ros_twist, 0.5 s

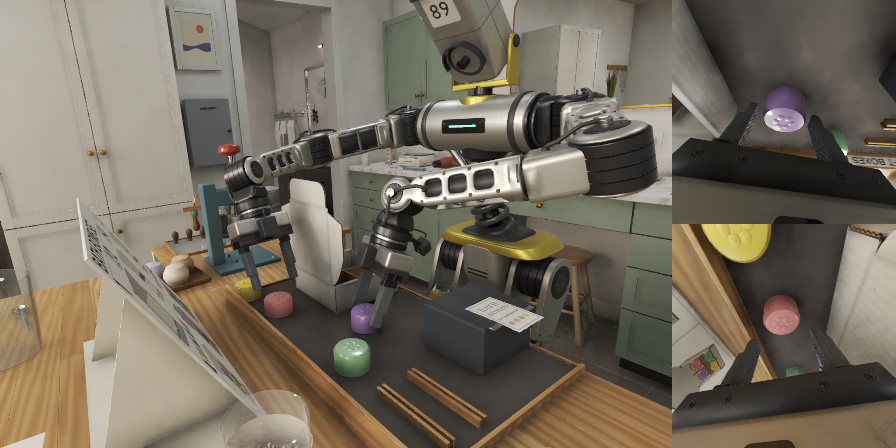R 580 -59 82, -3 37 -93, -100 -8 1, 68. L 482 96 42, 36 -10 -93, 27 96 0, 68. Base. Camera 862 592 363, -53 -81 -25, -82 56 -6

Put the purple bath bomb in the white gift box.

right_twist: {linear: {x: 0.000, y: 0.000, z: 0.000}, angular: {x: 0.00, y: 0.00, z: 0.00}}
right_gripper: {position: 0.068}
left_twist: {linear: {x: -0.001, y: 0.001, z: 0.000}, angular: {x: -0.01, y: 0.01, z: 0.00}}
left_gripper: {position: 0.060}
cmd_vel: {linear: {x: 0.000, y: 0.000}, angular: {z: 0.000}}
